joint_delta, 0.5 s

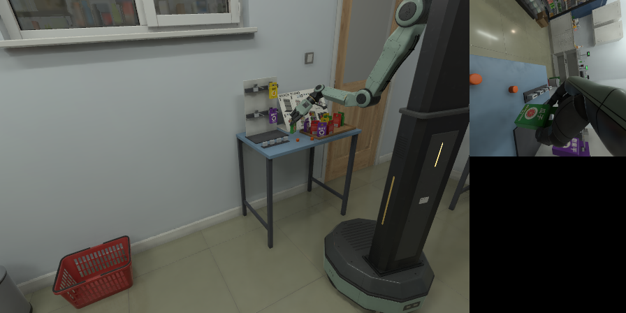R joints -14 17 79 49 -83 -130, 580 293 119, 47 39 -79, -64 77 0, 33, tips 19 20 149, 20 92 150, 8 53 80, -13 49 72. Torso joints 783. Base. Camera -875 985 622, 89 -16 -43, -21 -98 -8

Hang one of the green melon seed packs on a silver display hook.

R326474613357662813485t500510499i501490499m500501496r500501497
